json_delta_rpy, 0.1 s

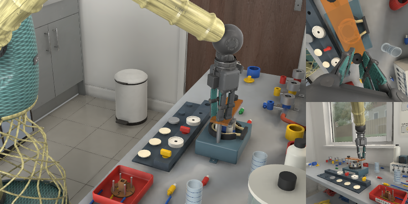R 870 -368 163, 0 0 -100, 47 -89 0, 24. Camera 680 -1482 747, -1 90 -45, 100 2 1

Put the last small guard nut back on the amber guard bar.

{"arm": {"position": {"x": 0.0, "y": 0.1, "z": 0.0}, "grip": 0.15}}
